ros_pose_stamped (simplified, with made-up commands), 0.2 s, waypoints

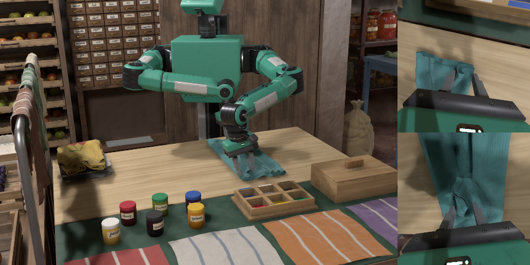R 452 168 825, -9 13 -99, 50 -85 -16, 42. L 754 245 816, -10 17 -98, 49 -85 -20, 42. Base. Camera 2245 398 1462, -93 -19 -32, -19 98 -4
right_pose: {position: {x: 0.4520, y: 0.1677, z: 0.8246}, orientation: {x: -0.962, y: -0.261, z: 0.024, w: 0.075}}
right_gripper: {position: 0.0419}
left_pose: {position: {x: 0.7536, y: 0.2453, z: 0.8156}, orientation: {x: -0.961, y: -0.257, z: 0.026, w: 0.095}}
left_gripper: {position: 0.0417}
base: {forward: 0.0000, left: 0.0000, turn_left: 0.000}

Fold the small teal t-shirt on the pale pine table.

right_pose: {position: {x: 0.4364, y: 0.1952, z: 0.8246}, orientation: {x: -0.958, y: -0.260, z: 0.035, w: 0.116}}
left_pose: {position: {x: 0.7380, y: 0.2728, z: 0.8156}, orientation: {x: -0.955, y: -0.256, z: 0.039, w: 0.143}}
base: {forward: -0.0002, left: 0.0003, turn_left: -0.001}
